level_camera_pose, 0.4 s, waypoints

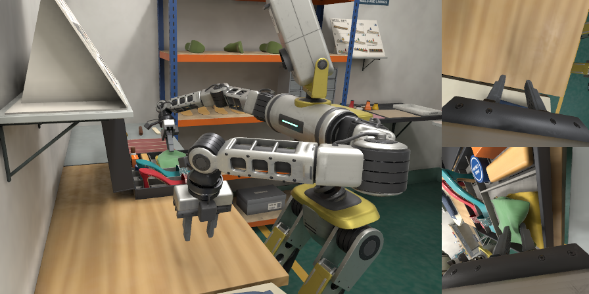R -201 475 1455, 21 75 -63, -23 66 71, 20. L -38 408 686, -9 96 28, 95 0 31, 41. Base. Camera 531, 1 30 95, 100 -2 0
R450619614521575437477566571020 L491602422491596528595500531041 B500500500

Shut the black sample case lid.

R449613617521576438476565572023
